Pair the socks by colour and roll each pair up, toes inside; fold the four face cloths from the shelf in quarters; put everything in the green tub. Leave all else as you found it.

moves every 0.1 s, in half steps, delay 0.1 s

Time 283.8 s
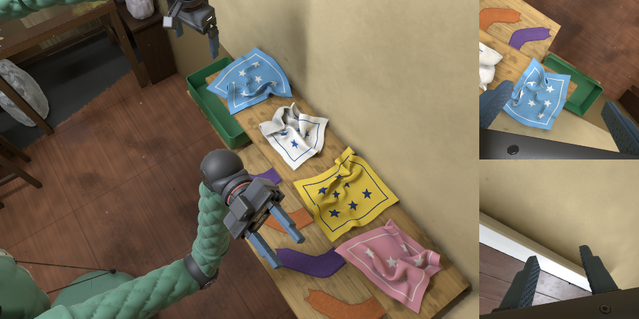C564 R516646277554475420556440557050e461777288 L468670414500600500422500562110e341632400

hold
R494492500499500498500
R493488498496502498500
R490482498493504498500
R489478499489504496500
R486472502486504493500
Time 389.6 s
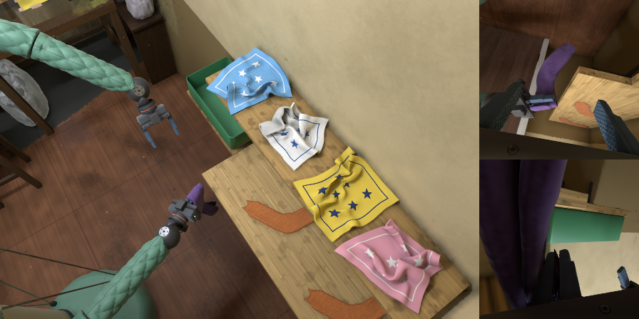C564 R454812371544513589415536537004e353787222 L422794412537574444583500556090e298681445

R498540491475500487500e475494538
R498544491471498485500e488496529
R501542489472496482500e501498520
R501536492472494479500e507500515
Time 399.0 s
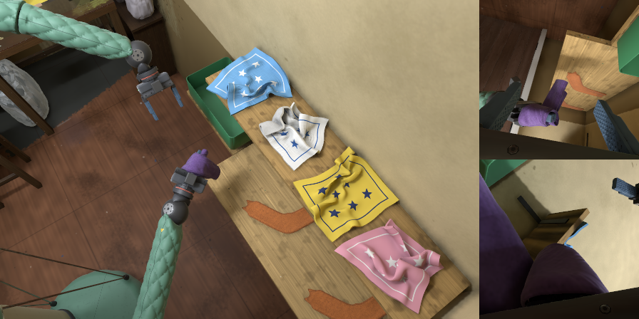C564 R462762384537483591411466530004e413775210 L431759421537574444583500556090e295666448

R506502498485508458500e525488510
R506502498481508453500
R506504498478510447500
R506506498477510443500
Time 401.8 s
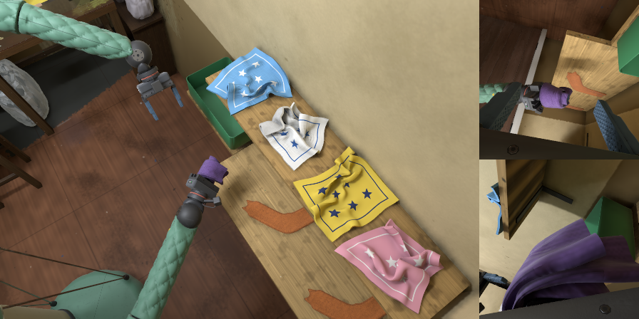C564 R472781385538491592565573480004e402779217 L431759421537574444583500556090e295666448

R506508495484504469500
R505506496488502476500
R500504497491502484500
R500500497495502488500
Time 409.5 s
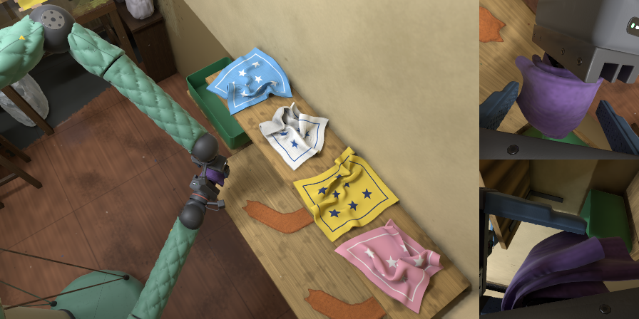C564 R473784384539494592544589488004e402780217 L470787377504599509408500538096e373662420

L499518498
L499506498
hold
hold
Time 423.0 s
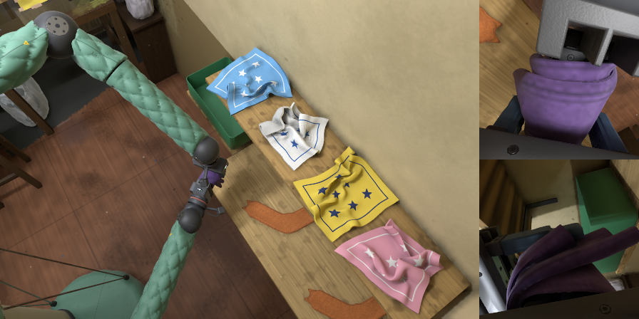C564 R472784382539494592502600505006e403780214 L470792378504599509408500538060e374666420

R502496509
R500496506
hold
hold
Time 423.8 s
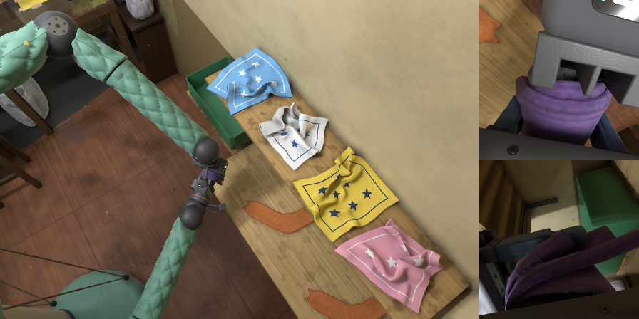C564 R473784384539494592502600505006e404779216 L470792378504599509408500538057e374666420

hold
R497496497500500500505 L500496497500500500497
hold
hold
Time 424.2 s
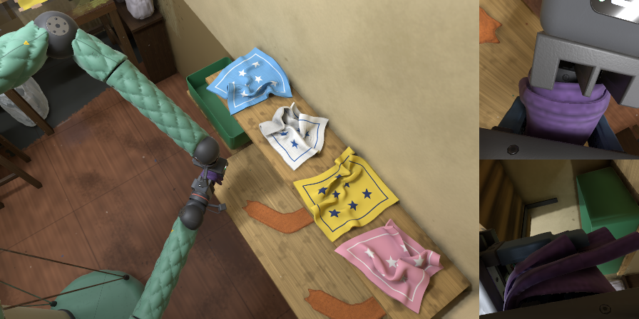C564 R473784384539494592502600505011e403779216 L470792378504599509408500538054e374666420

R497496500500500500503 L499498498502500499497
hold
R499496498
R499496498500500500503 L497496497500500500497
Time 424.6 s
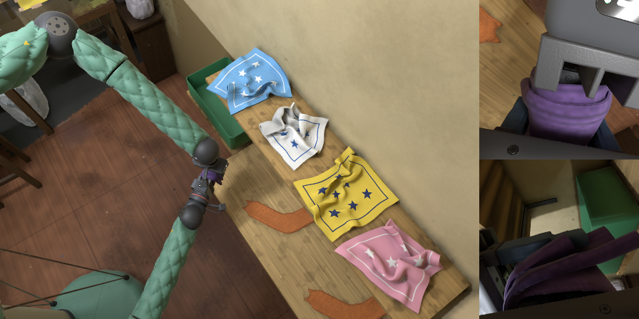C564 R473784384539494592502600505013e403779216 L470792378505599510408501538051e374666420

hold
hold
hold
L499496498500500500497
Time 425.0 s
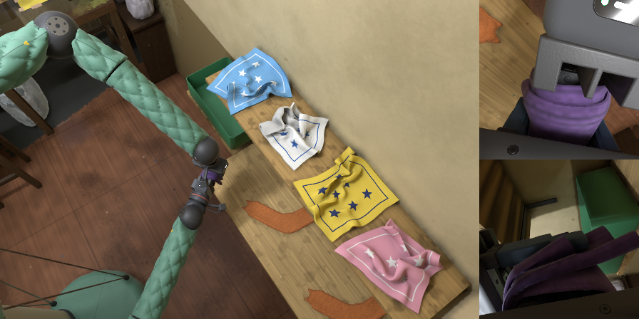C564 R473784384539494592502600505015e403779216 L470792378505599510408501538048e374666420

L499496498500500500496
hold
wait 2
R497496497502500499497 L497498497501500502497
L497498497501500502509
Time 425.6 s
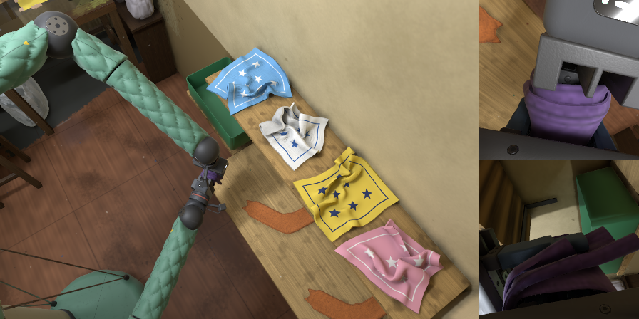C564 R473784384539494592502600505015e403779216 L470792378505599509408501538045e374666420

R499496498500500500500 L499496498
R499496498
hold
hold
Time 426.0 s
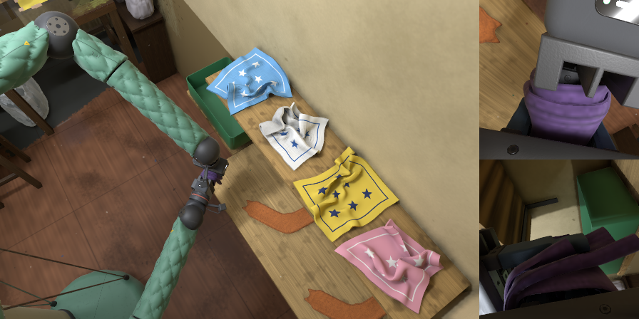C564 R473784384539494592503600505012e404779216 L470792378504599510408500538044e374666419

hold
hold
hold
hold
hold
hold
L496498498
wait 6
R497496497
R496496493
R495496491
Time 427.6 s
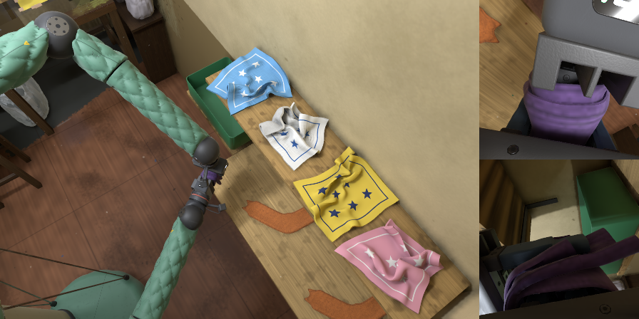C564 R473784384539494592503600505012e403779216 L470792378504599510408500538044e374666419

R495496491
R495496491
R496496490
R495496488
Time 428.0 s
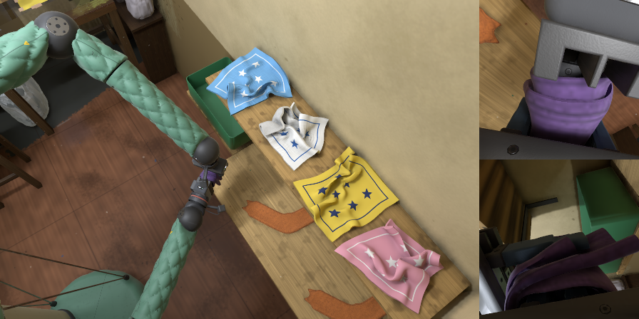C564 R472784383539494592503600505011e403779215 L470792378504599510408500538044e374666419

R495496491
R495498491
R496496493
hold
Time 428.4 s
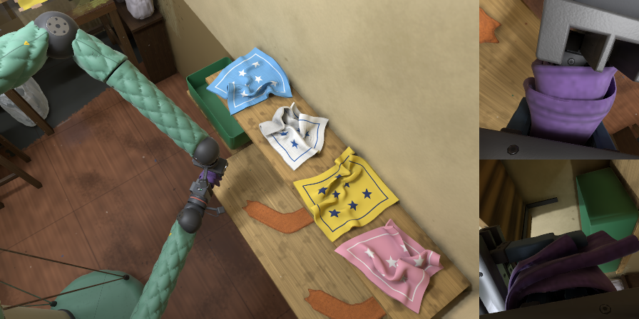C564 R472784381539494592503600505011e402780213 L470792378504599510408500538044e374666419

R497496497
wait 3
R499496498
R500496500
R500496503
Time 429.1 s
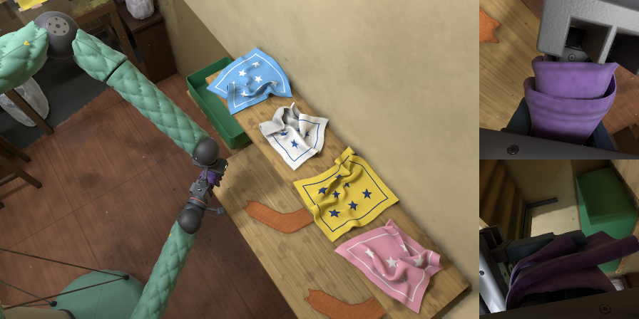C564 R472784381539494592503600505011e402780213 L470792378504599510408500538044e374666419

R501496504
R501494507
R502494509
R502494509
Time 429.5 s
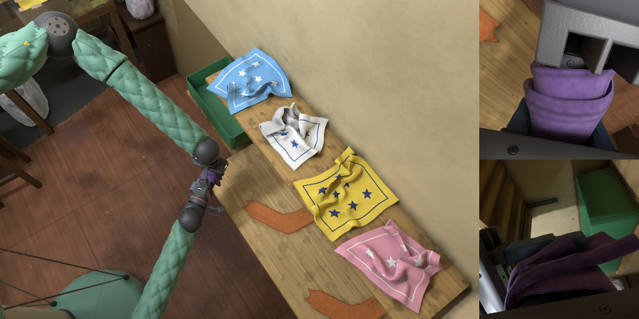C564 R472784383539494592503600506011e403779215 L470792378504599510408500538044e374666419

R504496507
R502496506
R502496506
R500496506
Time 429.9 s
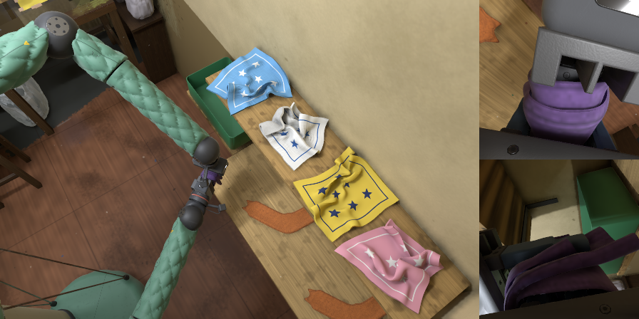C564 R473784384539494592503600506011e404779216 L470792378504599510408500538044e374666419

R500496503500500500503
hold
R499496498500500500505 L497496497500500500504
hold
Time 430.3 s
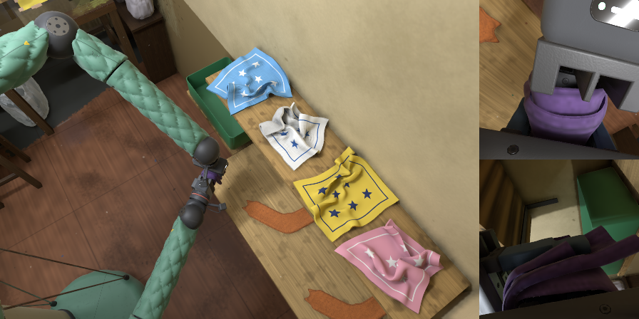C564 R473783385539494592503600506015e404779217 L470792378504599510408500538044e374666419

R497496500500500500504
R497496500
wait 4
R499496498500500500497
R499498498
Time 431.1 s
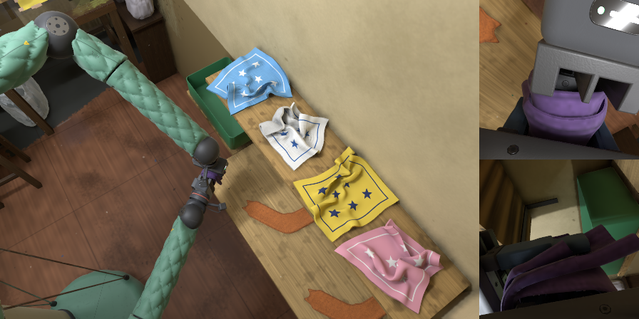C564 R473783385539494592503600505017e404779217 L470792378504599510408500538048e374666420

R499498498500500500494
R497500497
hold
hold
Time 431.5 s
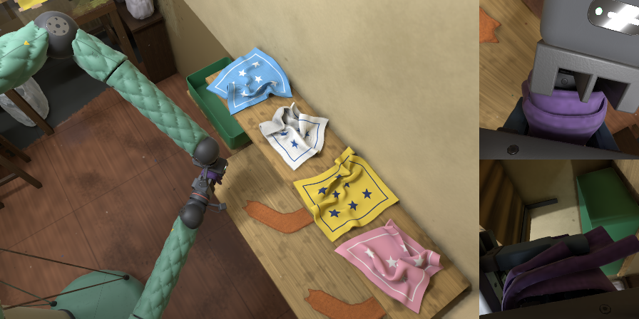C564 R473784385539494592503600505011e404779217 L470792378504599510408500538048e374666420

L499496498
R499498498
hold
hold
hold
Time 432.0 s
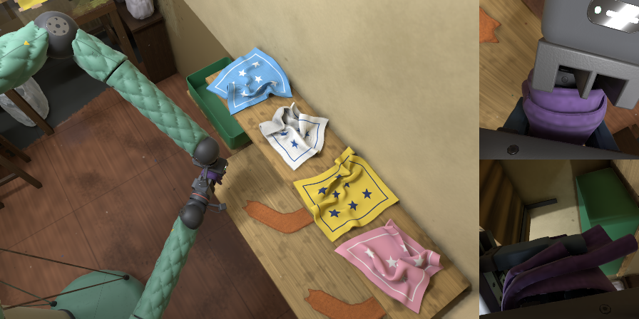C564 R473784385539494592503600505011e404779217 L470792378504599510408500538048e374666420

R496496495
R495496494
R495496491
R495496491
R495498491
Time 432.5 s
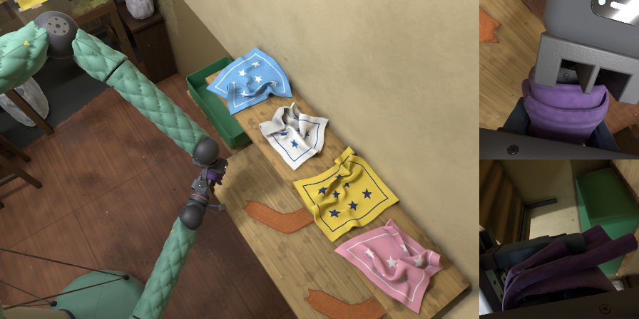C564 R473784384539494592503600505011e403779216 L470792378504599510408500538048e374666420

R495498491
R494496490
R494496490
R495496491
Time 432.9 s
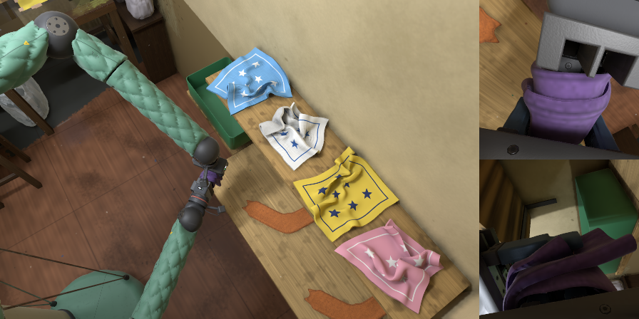C564 R472785382539494592503600505011e403779214 L470792378504599510408500538048e374666420

hold
R496496495
hold
hold
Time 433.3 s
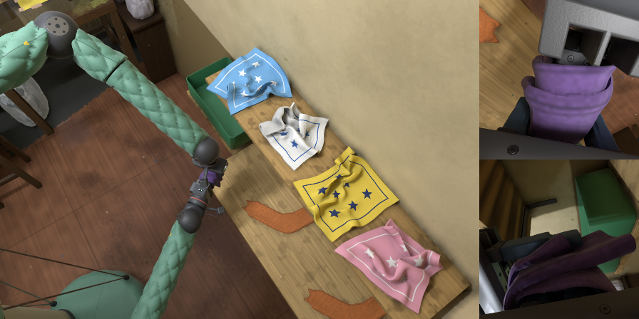C564 R472785381539494592503600505011e402780213 L470792378504599510408500538048e374666420

R499496498
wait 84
L499498498500500500513
hold
hold
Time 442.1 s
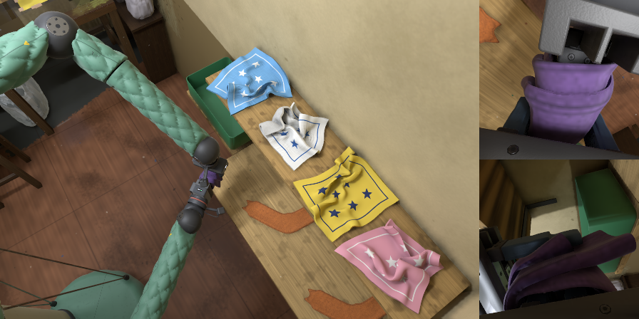C564 R472785381539494592503600505011e402780213 L470792378504599510408500538058e374666420

hold
L499496498500500500511
hold
L497496497502500499511
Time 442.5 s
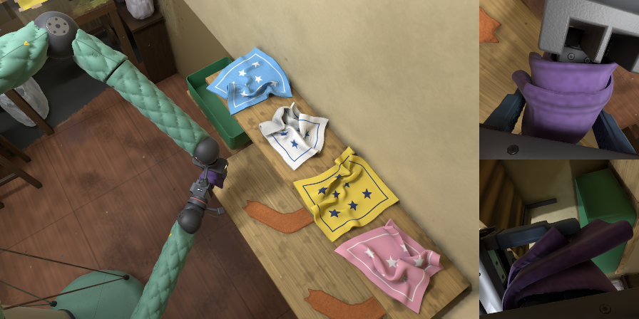C564 R472785381539494592503600505011e402780213 L470792378504599510408500538072e374666420

hold
L499496498500500500512
hold
hold
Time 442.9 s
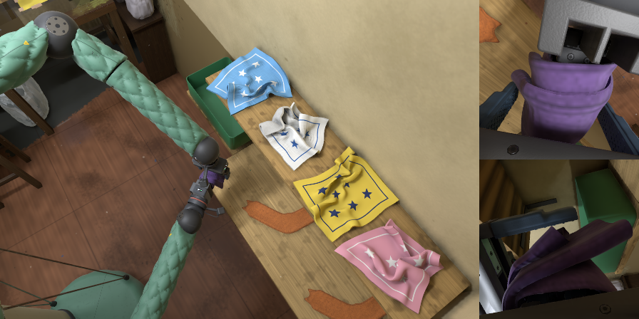C564 R472785381539494592503600505011e402780213 L470792378504599510408500538095e374666420

L497492497
L497482497
L497466500e504488499
Re530488504 L497452500e500480503
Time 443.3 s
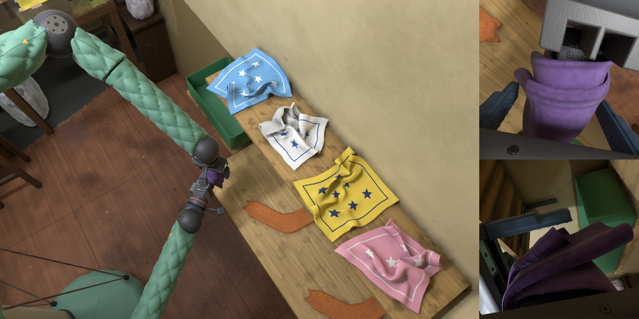C564 R472785381539494592503600505011e402780213 L470789378504599510408500538095e373664420

Re531486502 L497440503e497476505
L495436504e491472508
Re519494507 L494440502e494476505
L496442501e494478505
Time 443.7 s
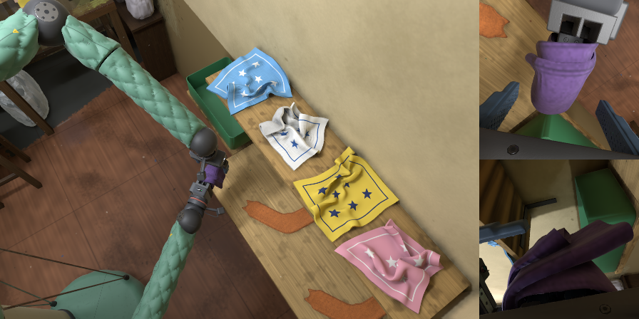C564 R472785381539494592503600505011e404779213 L469778379504599510408500538095e371658422

L494454502e497486503
Re519492507 L494466505
L494480508500504500500
L491492511502508499500
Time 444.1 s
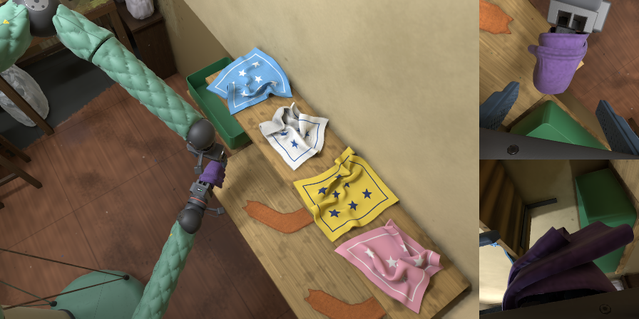C564 R472785381539494592503600505011e404779213 L469770380504599510408500539095e368652424

L484500519503516497500
L481502527505526496500
L478504535503534495500
L473504539505540493500e469502519
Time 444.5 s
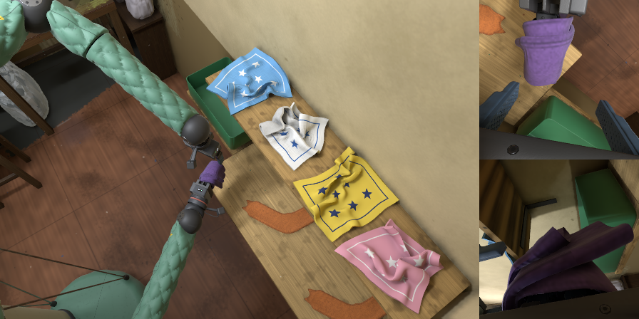C564 R472785381539494592503600505011e404779213 L466770385508599511414501552095e364651427

L470506545506546492500e463500521
L471504546506552492500e457500524
R499498498498498501500 L468508549506556492500e453506525
R498500501496498498500 L468508549508558491500e450508525
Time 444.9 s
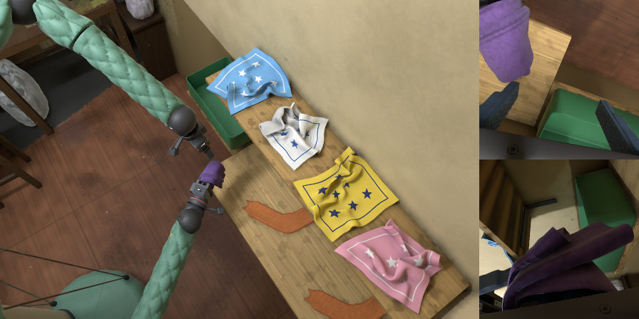C564 R472785381539494592502600505011e404779213 L459772396519598510442503581095e351649434

R501502504493496498500 L467512547508560491500e434532531
R501504510490494498500 L468510546506558489500e433540529
R503506513489490499500e518494524 L471512543505554490500e445530521
R503508516486488499500e532486522 L473512539505552490500e458516515
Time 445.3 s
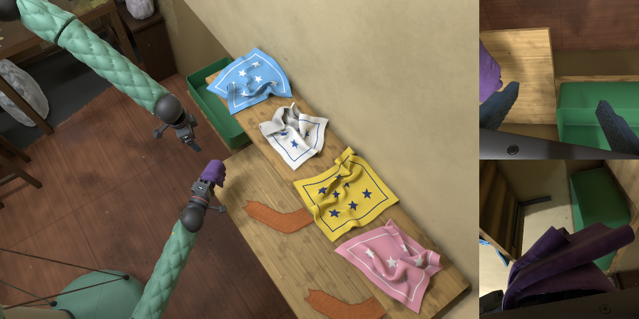C564 R472786383536499593504600499011e403780215 L453775406528596505476502597095e339653440

R506510513483488499500e541482520 L476512531503548492500
R508514512480486499500e541484523 L480514525502542493500
R508516512480486499500e542482524 L484514522501536492500
R508516512477484498500e548480525 L484518519499534493500
